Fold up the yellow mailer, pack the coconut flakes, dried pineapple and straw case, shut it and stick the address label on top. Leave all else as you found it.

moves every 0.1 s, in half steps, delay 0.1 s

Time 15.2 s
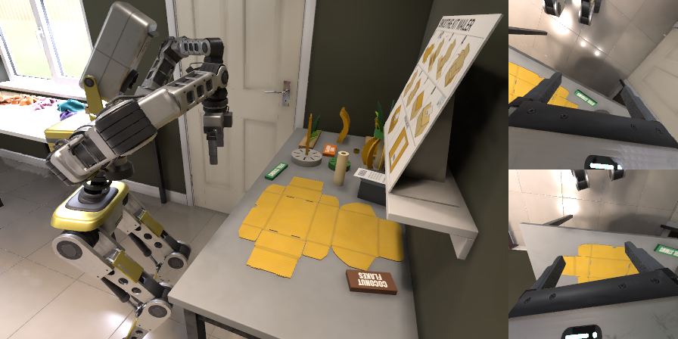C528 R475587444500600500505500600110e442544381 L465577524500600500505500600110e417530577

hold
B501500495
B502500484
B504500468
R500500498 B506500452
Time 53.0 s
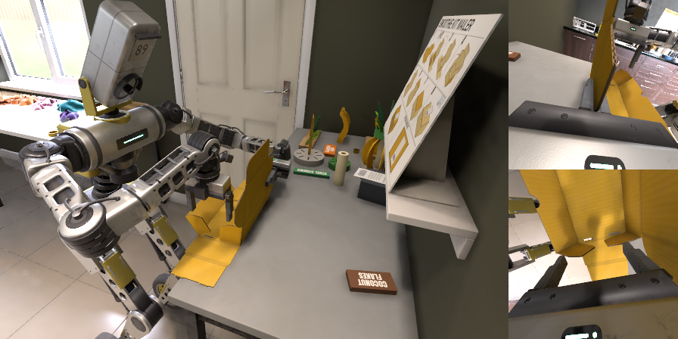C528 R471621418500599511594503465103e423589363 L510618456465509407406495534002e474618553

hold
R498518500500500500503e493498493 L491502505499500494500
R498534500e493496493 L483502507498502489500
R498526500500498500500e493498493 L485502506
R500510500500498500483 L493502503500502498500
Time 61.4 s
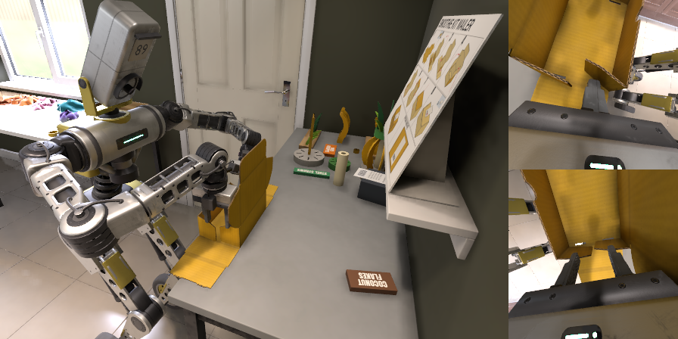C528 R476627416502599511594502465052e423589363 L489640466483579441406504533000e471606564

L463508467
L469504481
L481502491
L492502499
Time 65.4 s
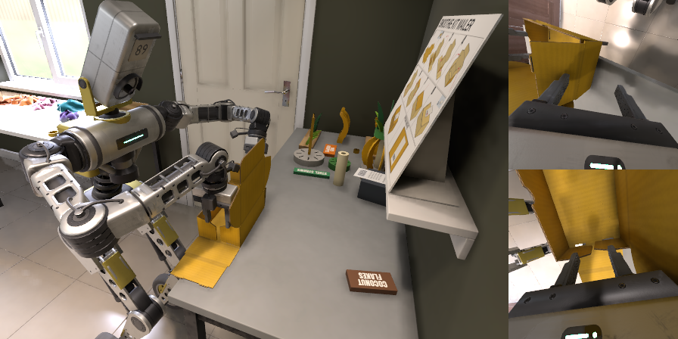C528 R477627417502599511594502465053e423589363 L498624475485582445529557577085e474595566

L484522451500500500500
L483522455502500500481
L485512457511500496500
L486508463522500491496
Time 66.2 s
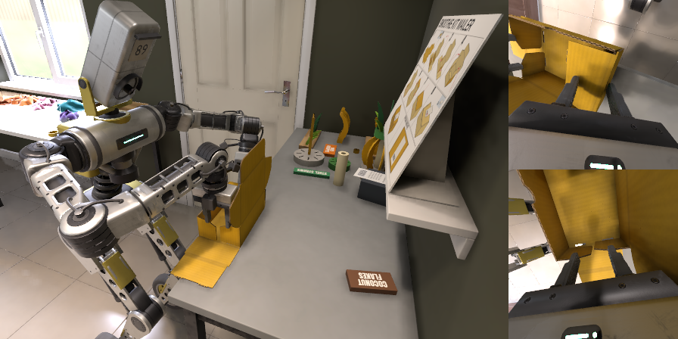C528 R477627416502599511594502465053e423589363 L493629461492593464533537587050e485599549

L504528499536500480500
L509534497525498474495
L521540497512498464500
L530542493499498455494
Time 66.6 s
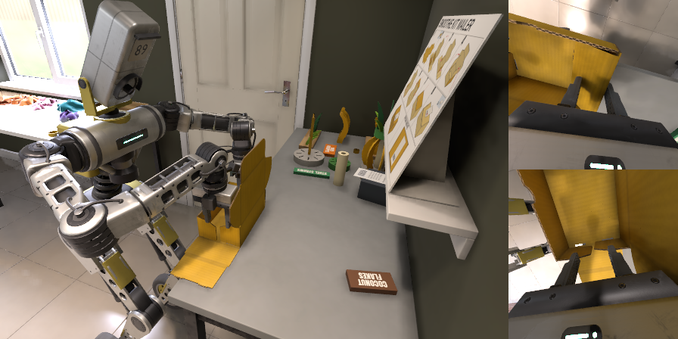C528 R477627416502599511594502465053e423589363 L494633462508599489535507593040e491598537

L534538491491500456500
L534532491486500461500
L525522496490500476500
L516512501496500489484
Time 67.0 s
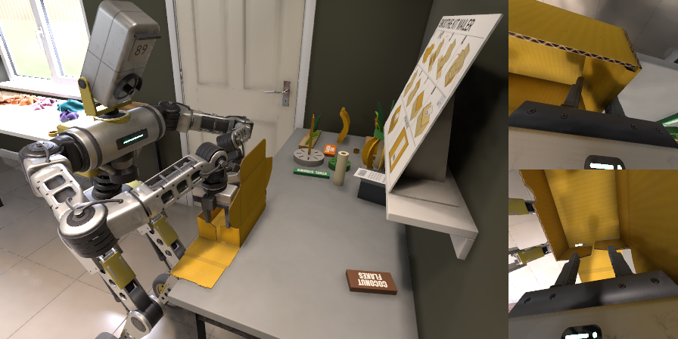C528 R477627416502599511594502465053e423589363 L500639460538591486535500594035e489601538

L511504508499500496500
L509506510500500498490
L508506513504498499490
L508506513504498499490
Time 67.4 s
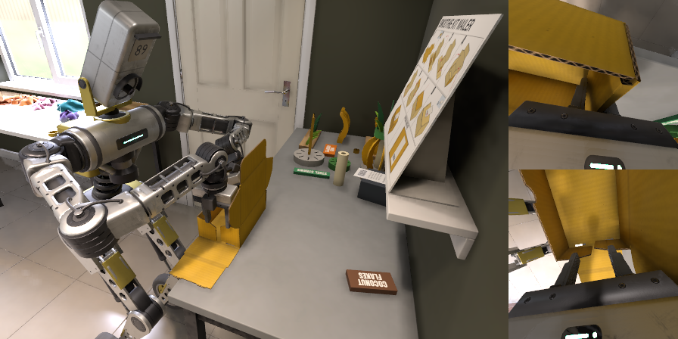C528 R477627416502599511594502465053e423589363 L502640461542589482536502593021e488602541

L506506511504498499491
hold
hold
L503508505
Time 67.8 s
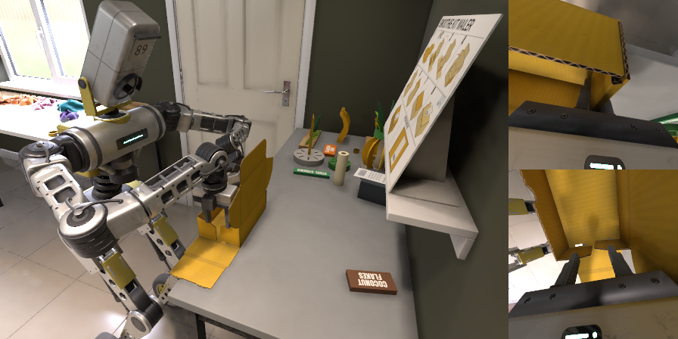C528 R477627416502599511594502465053e423589363 L503640462543588482536501593010e488601543

L503512505
L503518505
L503526505
L503530505
L503532505
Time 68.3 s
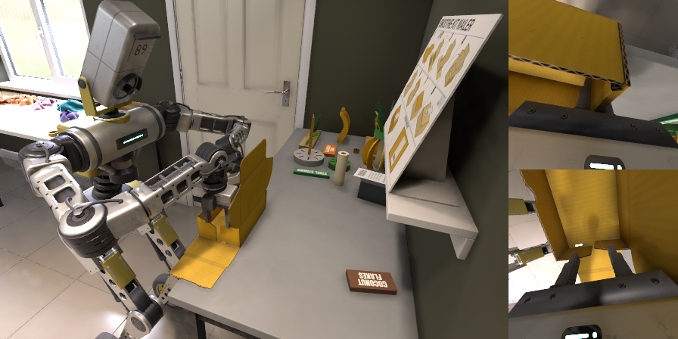C528 R477627416502599511594502465053e423589363 L503641462544588482536501593010e487602543

L503532505
L503536505
L503538505
hold
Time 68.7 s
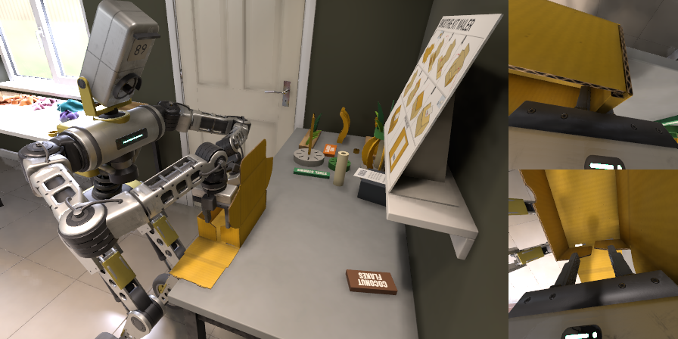C528 R477627416503599511594501465053e423589363 L503642462543589483536501593010e487602543

hold
hold
hold
R489500494502502498500 L504530503502498498496
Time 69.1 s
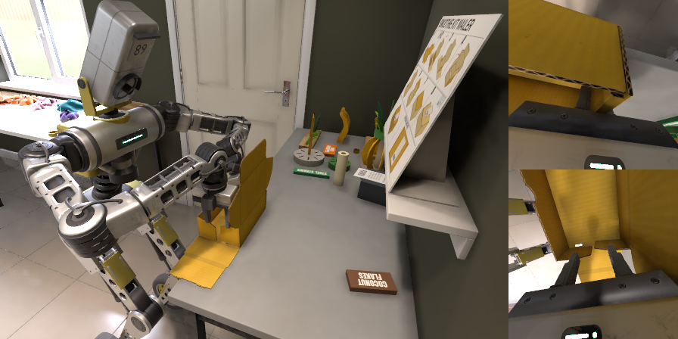C528 R477627416503599511594501465053e423589363 L503642462542589483536501593010e487603543

R478482488504504490491 L504524503
R467476478505492481500 L506522503
R465476466507474473482 L506522503500498498504
R456494450506446464500
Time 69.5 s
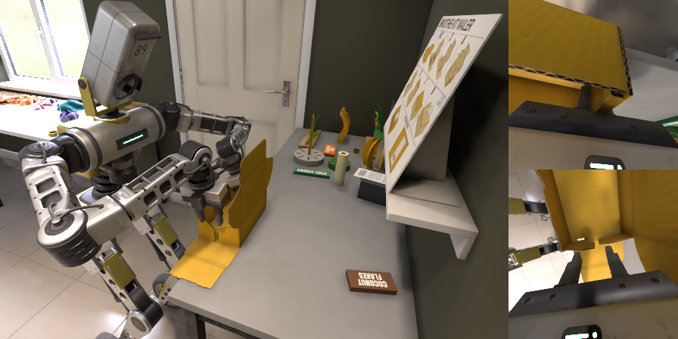C528 R470623412515598515595490472026e413590355 L503642462542589483536500593009e487603542

R445510440503424458484
R442518437501414458500
R445520440501416460497
R452528437498420461500e362500479
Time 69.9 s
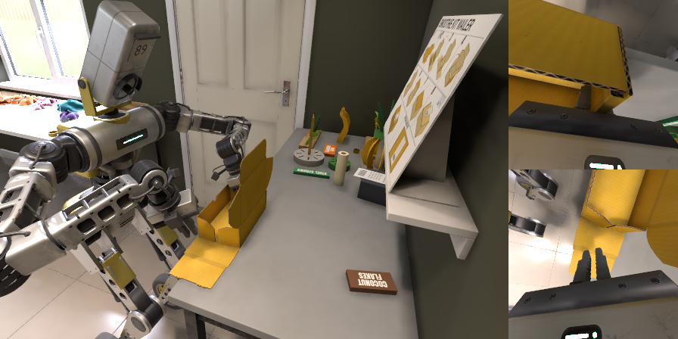C528 R459625401530591529591464520005e391594345 L503642462542589483536500593009e487603542

R459538432494426463495
R465550429490430464500
R471558428488434463500
R479564444489444470500
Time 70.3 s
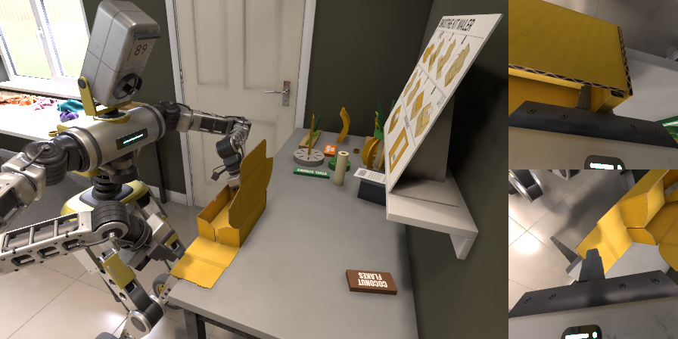C528 R451633387535583543555445563000e365594343 L503642462542589483536500593009e487602542

R494572475491462480500
R509578510495480491500
R518578536
R520560538
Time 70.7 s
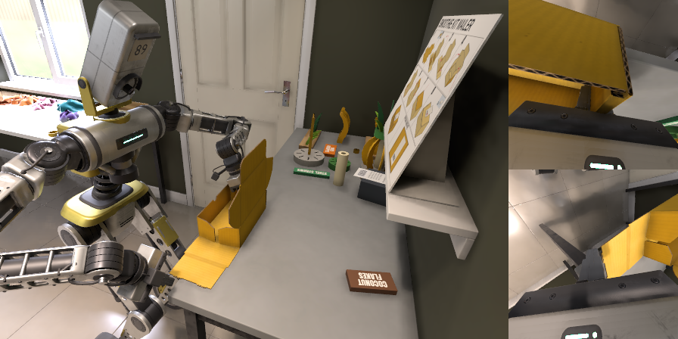C528 R450651385535581547531442575000e361599344 L503642462542589483536500593009e487602542

R512530522
L504522503
hold
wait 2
R505470507
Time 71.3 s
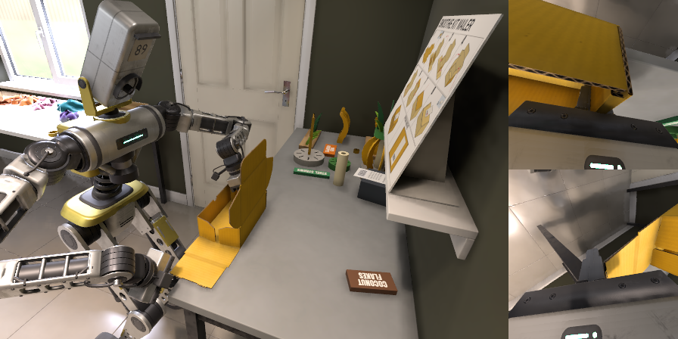C528 R452654387535581547532442575000e363601344 L503642462542589484536500593009e487602542

R510440514
R514426514
R518426513500498500528e521482493
R524430516
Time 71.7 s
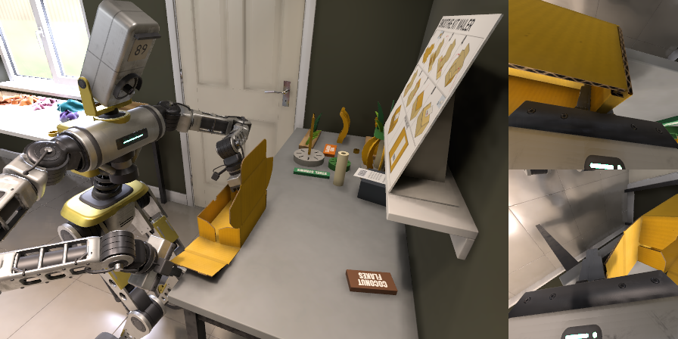C528 R453642390535581547531443576000e366598343 L503642462542589484535500593009e487602542

R531434521500500500540 L504522503500500498500
R540442525501498504540
R548450528503496507540
R555464538505494509518
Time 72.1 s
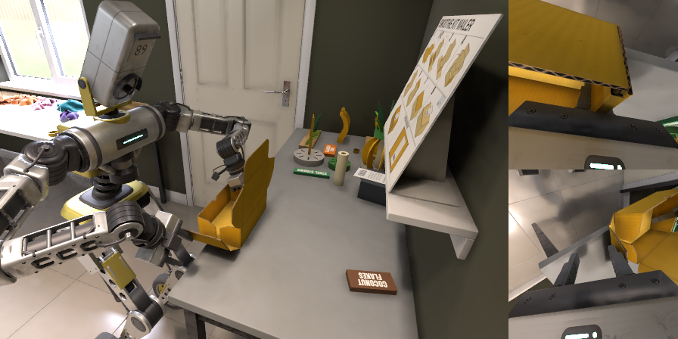C528 R460628394533581548531443576079e378597343 L503642462542589484535500594009e487603542

R555474546503494509500
R552488553503496507500
R545498556501498504500
R535512555502498502500
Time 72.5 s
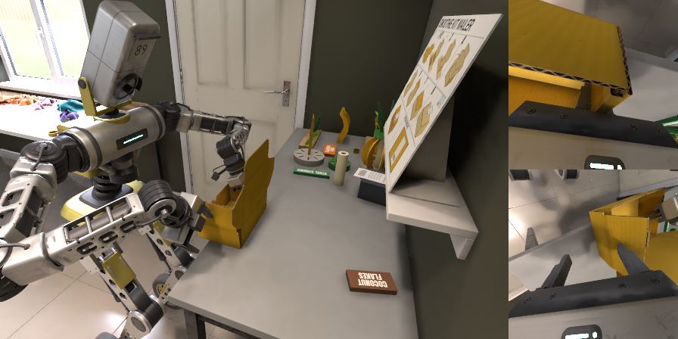C528 R470623403527582551531443576085e392598346 L503642462542589484535500594009e487603542

R526520551500500500488
R523524544
R521522542498500502484e532502515
R520512540489500504500
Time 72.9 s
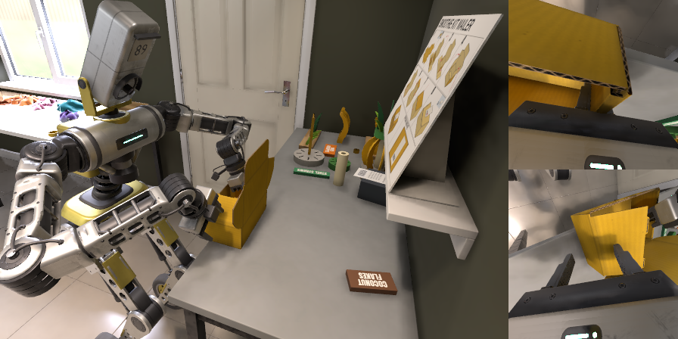C528 R476626415526582551531443576061e403600351 L503642462542589484535500594009e487602542

R516506537478500509496
R512510526469500513500
R507516509463502514494
R502518500459502515500
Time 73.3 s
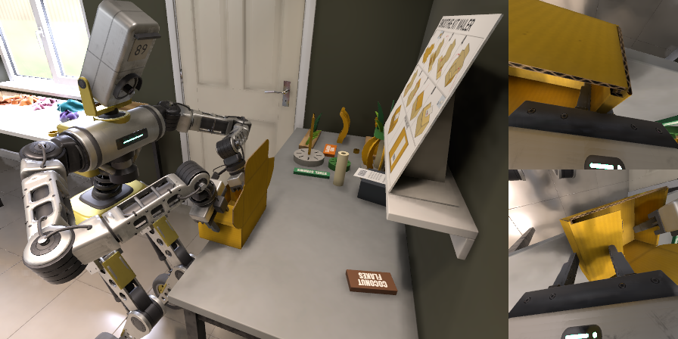C528 R478628421520591536535459584052e415594357 L503642462542589484535500594009e487602542

R502520500457500515493
R505526497460500510500
R509532495464502498495
R518538489466502482500
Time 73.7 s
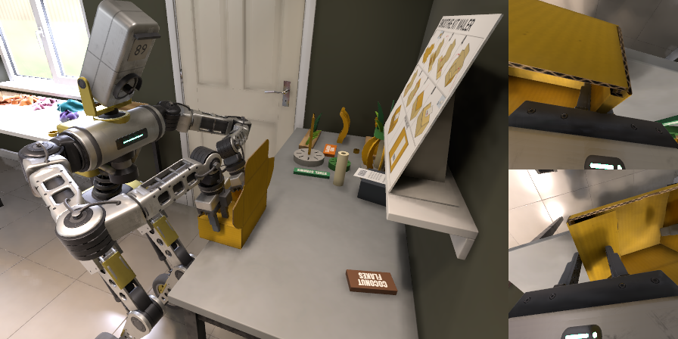C528 R478631420512599506538490592041e425588364 L503642462542589484535500594009e487602542

R529542485469502468492
R532540481476502462495
R533536485484500461500
R524526488492500474500e489508490
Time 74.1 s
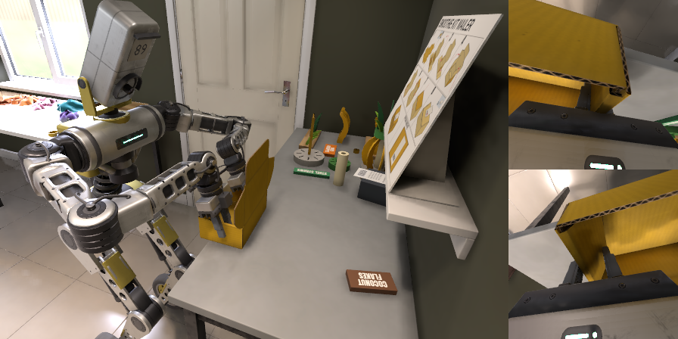C528 R483637417531594486538501592034e425589365 L503642463542589484535500594009e487602542

R512510490496500487484
R502502486
R498502486500500500483
R498504486
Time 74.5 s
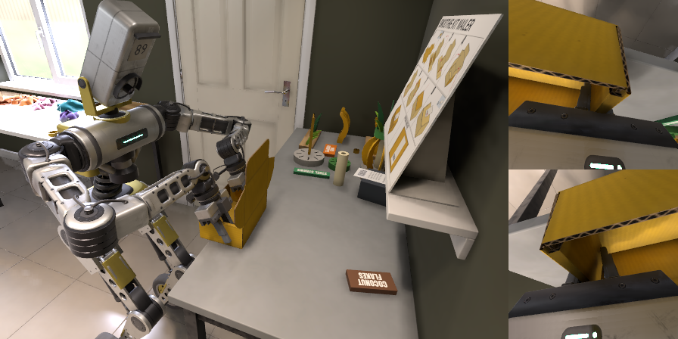C528 R485639415543589484538499593025e423590363 L503642463542589484535500594009e487602542

R498504489498500502491
hold
R501506494
R501512496
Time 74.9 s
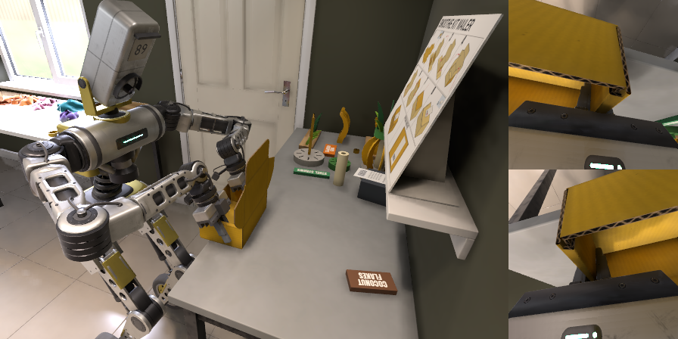C528 R485639413543589484537499593011e422590362 L503642463542589484535500594009e487602542

R501516496
R501524496497502504497
R501530496499502504506
R501534496501502504508
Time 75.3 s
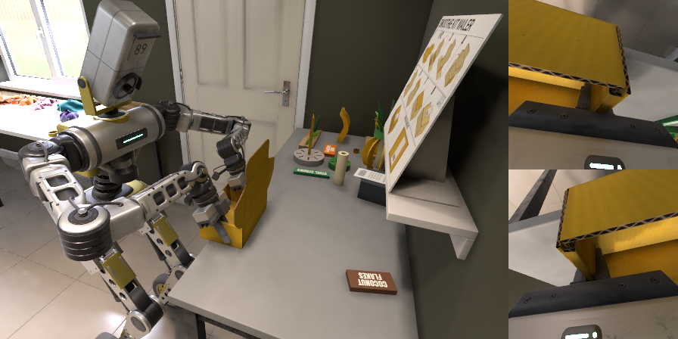C528 R485640413543588483537500593010e422590362 L503642463542589484535500594009e487602542

R501536496
R501530496
R503532496
R503532496498502500500
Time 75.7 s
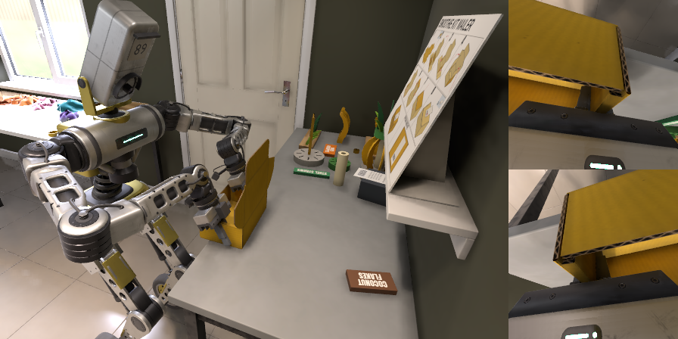C528 R484642413542589484537499593010e422592362 L503642463542589484535500594009e487602542

R503532496
hold
hold
hold
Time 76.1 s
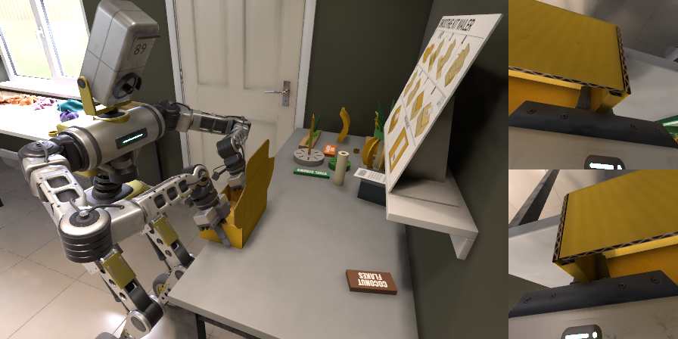C528 R484642413542589484538500593010e422592362 L503642463542589484535500594009e487602542

R501512496498502500520 L502510498500500498490
R496488499498502500522 L502500498
R481450505 L502498498
R465416514e499456494 L504498501498502498500
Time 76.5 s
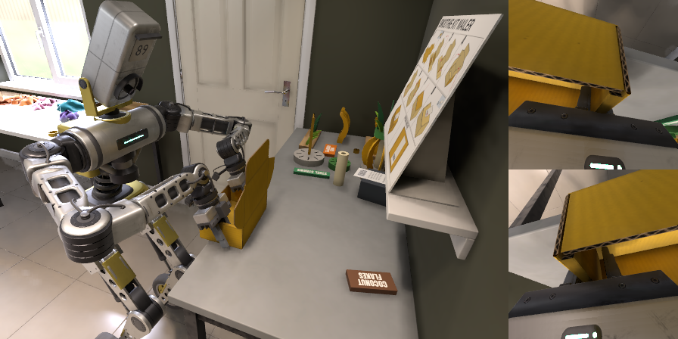C528 R484641413541590483538500592032e422591362 L503642462543589484535500594009e487602542

R457406517e501446496 L514498500500506500500
R458416509500500498507e493452493 L531500495500512500500e501488506
R464448474502502500500 L550500490500518500500
R471482432502506502505 L563500488500522500500
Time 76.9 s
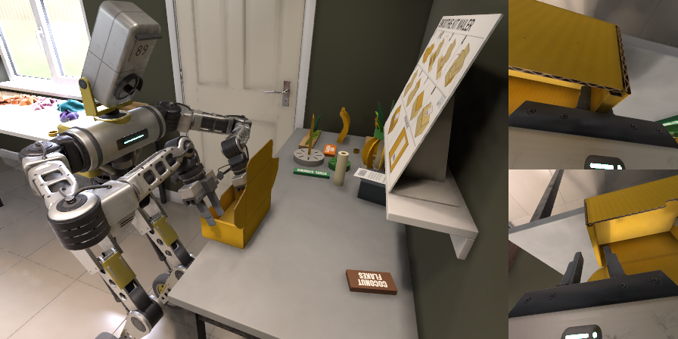C528 R474621414542589483539500592039e419581359 L510642461541589481543500590009e487600544

R478512403501508504500 L569500487500524500500
R480526389501510504506 L571500486500524498500
R481530385501510504500 L569500487500524498500
R479532385501510504506e411510463 L567500487500524500500
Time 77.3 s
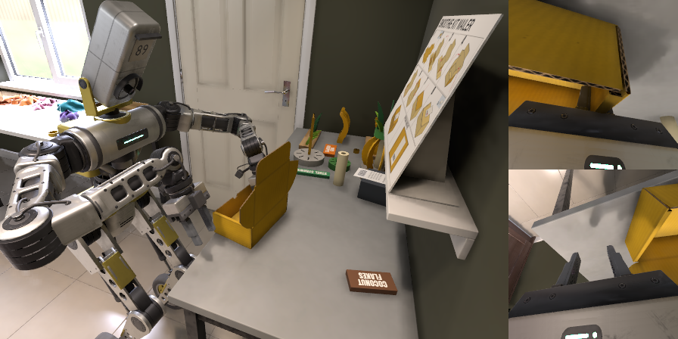C528 R470624395539590481544500590050e406583350 L522642459538589475556500583009e488599544

R481530385501510504500e414506469 L569500487500526500500
R481530383501510504505e417506476 L567500487498524498500
R481530383503510505500e426506484 L552500490498520498500
R479528385501510504506 L537500494500514498500
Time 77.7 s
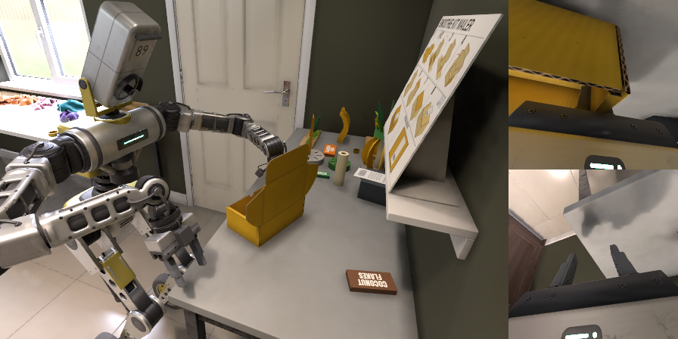C528 R466631370535592480550500586061e388585343 L537642456533589468570500571009e489599540

R479530385501510504500 L519500495
R481530385502510502506 L506500499500502500521
R481530385502510502500 L498496502
R481528385501510504505 L495490505500500500511
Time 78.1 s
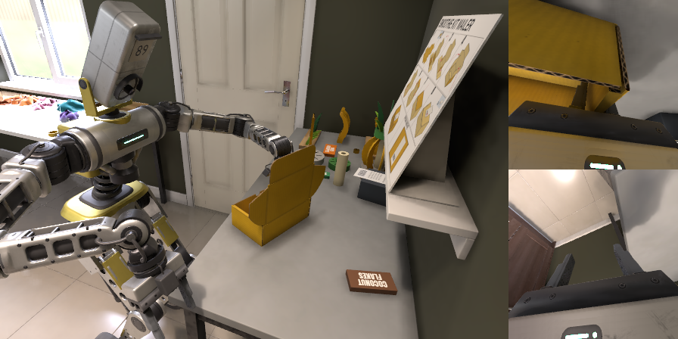C528 R461638342530593479557499582073e373586341 L540641456531589467574500568030e490598538

R481528385501510504500 L487462514
R481526393502510502500e490500500 L478432525
R487516433e498498500 L470418532
R496506477 L468418533500496500506
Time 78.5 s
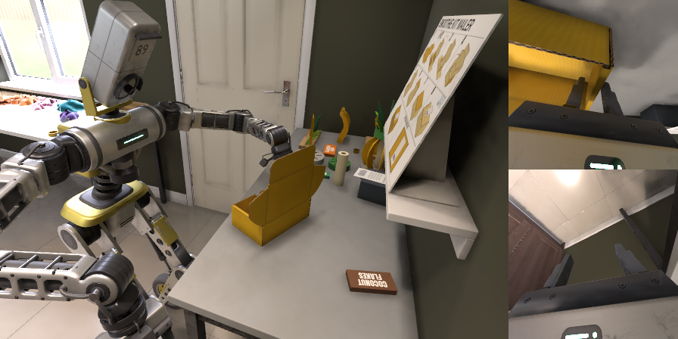C528 R458643321527594479562499578078e371587341 L536629460531589467574500568031e489593543

L465432539499482506500
L460444544496464510508e488470533
L455460549495442515500
L450472555495424519507
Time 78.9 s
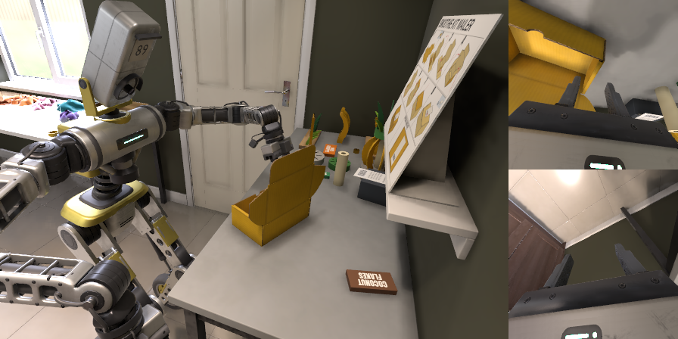C528 R458643321527594479562500578078e371587341 L529617468533590471560504580045e488589548

L448478556494416523500
L446478558492414523507
L444478558492416521500
L448480554494420521500
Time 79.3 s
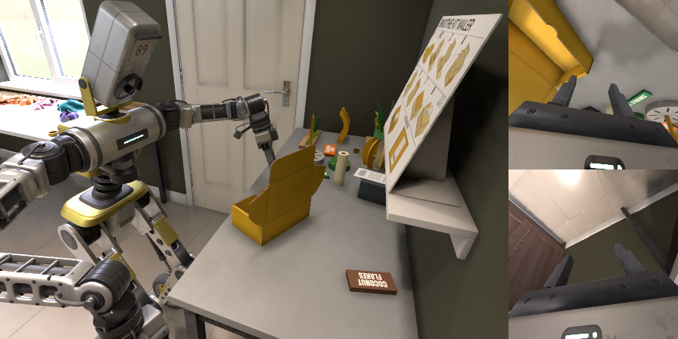C528 R458643321527594479562500578078e371587341 L516611482531594488494515599059e485585554

L468488533498450514500
L488496512499480506500
hold
hold
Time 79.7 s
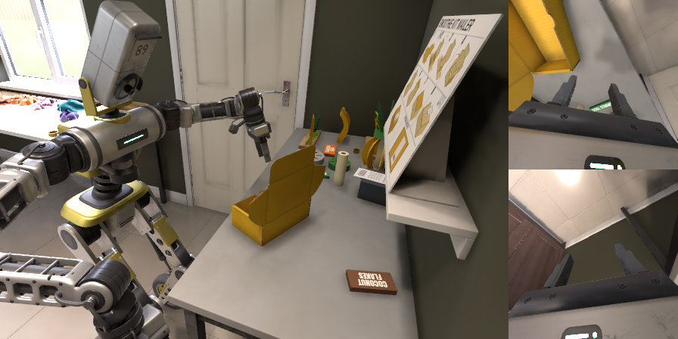C528 R458643321527594479562500578078e371587341 L511610486527596493471515594059e484585555

hold
hold
L500500500
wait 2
R500496500 L500496500e500490502
R500488500e502486500 L500488500e497482504
R500474500e502470500 L500474500e500472502
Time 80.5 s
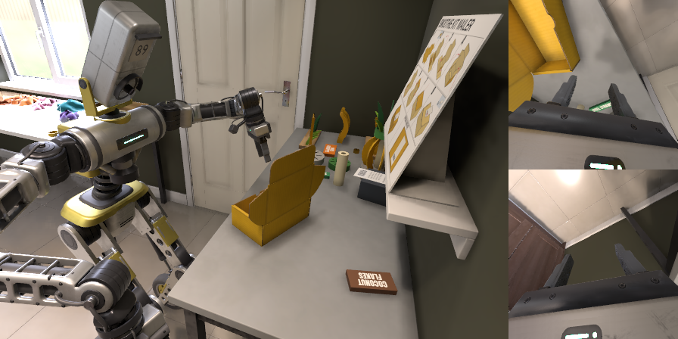C528 R458643321527594479562500578078e371587341 L511610486527596493471515594059e484584555

R500462500e502458500 L498462500e500460500
R500454500e502454500 L498452500e500454500
R500442498e500450500 L500442500e502450498
R500446500e500452500 L500446500e502452498
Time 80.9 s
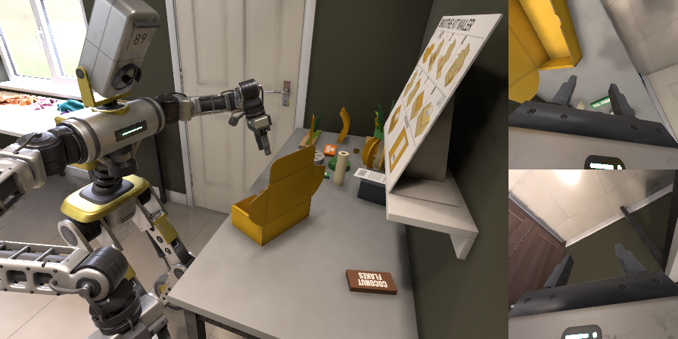C528 R458633321527594479562500578078e371576341 L511600486527596493471515594059e484573555

R500454500e500456500 L500454500e500456500
R500456500e500456500 L500456500e500456500
R500456500e500456500 L500456500e500456500
R500458500e500456500 L500458500e500458500
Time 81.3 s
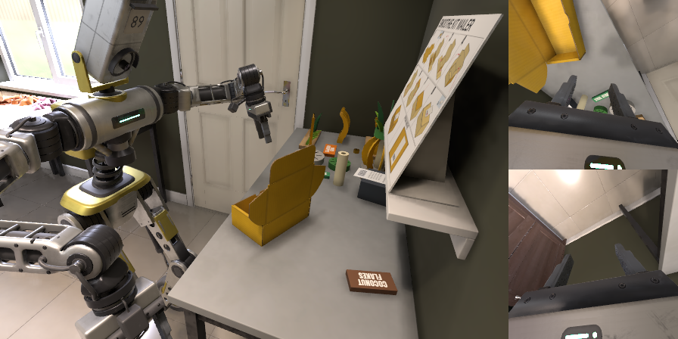C528 R458623321527594479562500578078e371567341 L511589486527596493471515594059e484564555

R500458500e500456500 L500458500e500458500
R500458500e500456500 L500458500e500456500
R500458500e500458500 L500458500e500456502
R500460500e500460500 L500462500e500460502
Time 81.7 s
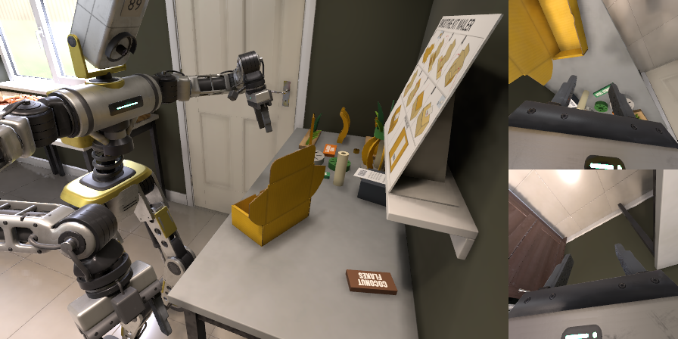C528 R458614321527594479562500578078e371557341 L511580486527596493471515594059e484554555

R500462500e500462500 L500464500e500464500
R500470500e500466500 L500472500e498466502
R500484500e502474500 L500484500e497474504
hold
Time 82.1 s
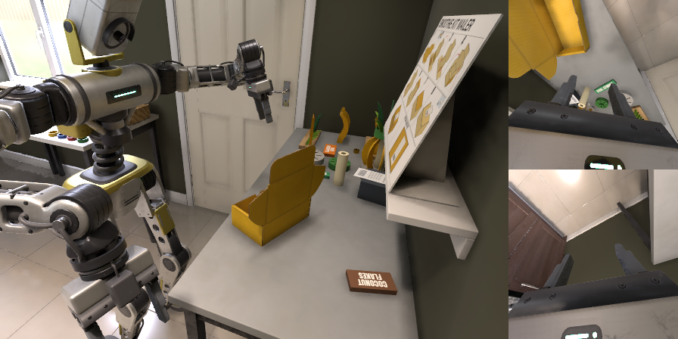C528 R458607321527594479562500578078e371552341 L511574486527596493471515594059e484549555

hold
R500500500
hold
hold
